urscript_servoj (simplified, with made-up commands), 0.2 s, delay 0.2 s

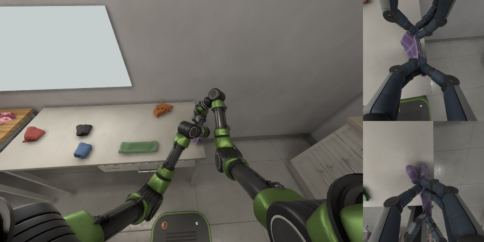R joints 1 37 77 45 -108 105, 667 -149 943, 0 5 -100, 2 -100 -5, 0, tips 0 -10 146, 12 4 147, -12 5 147. L joints -35 19 100 26 -73 105, 579 -152 945, 55 -13 -83, -19 -98 4, 0, tips 0 2 144, 12 -2 146, -12 -9 146. Torso joints 597. Base. Head -3 49. Camera 113 -5 1600, 66 -3 -75, -5 -100 0
right: servoj([0.0142, 0.6458, 1.3370, 0.7936, -1.8901, 1.8313])
right: rq_move(255)
right: set_thumb([0.000, -0.010, 0.146])
right: set_index([0.012, 0.004, 0.147])
right: set_middle([-0.012, 0.005, 0.147])
left: servoj([-0.6141, 0.3236, 1.7534, 0.4624, -1.2760, 1.8341])
left: rq_move(255)
left: set_thumb([0.000, 0.002, 0.144])
left: set_index([0.012, -0.002, 0.146])
left: set_middle([-0.012, -0.009, 0.146])
set_torso([0.597])
set_base([0.000, 0.000, 0.0000])
set_head([-0.0494, 0.8492])

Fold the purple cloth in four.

right: servoj([0.0960, 0.6614, 1.2984, 0.8222, -1.9243, 1.7651])
right: set_thumb([0.000, 0.008, 0.137])
right: set_index([0.012, -0.009, 0.141])
right: set_middle([-0.012, -0.009, 0.141])
left: servoj([-0.6658, 0.3767, 1.6531, 0.4675, -1.1854, 1.8563])
left: set_thumb([0.000, -0.010, 0.138])
left: set_index([0.012, 0.009, 0.141])
left: set_middle([-0.012, 0.002, 0.141])
set_head([-0.0513, 0.8511])
